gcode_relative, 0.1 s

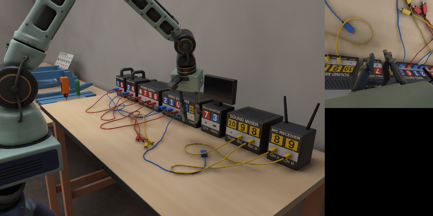R 565 -101 102, 27 14 -95, -45 89 0, 34. Base. Camera -70 -751 415, 59 75 -30, 79 -61 0

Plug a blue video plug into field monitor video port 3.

G91 G1 X-9.2 Y-24.0 Z-0.5 A0.0 B-0.1 C4.8 S33.9
